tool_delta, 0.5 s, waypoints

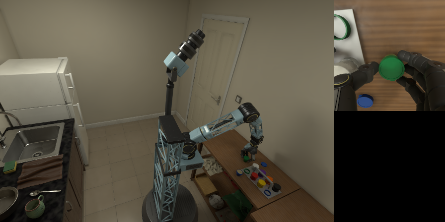R 897 1209 1134, 0 100 0, -26 0 97, 51, tips 0 -33 175, 30 25 178, 0 41 178, -30 27 177. Base. Camera 1261, 4 53 85, 100 -7 0

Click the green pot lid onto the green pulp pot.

R516476440500500513484t500511498i500495499m500491499r500494499
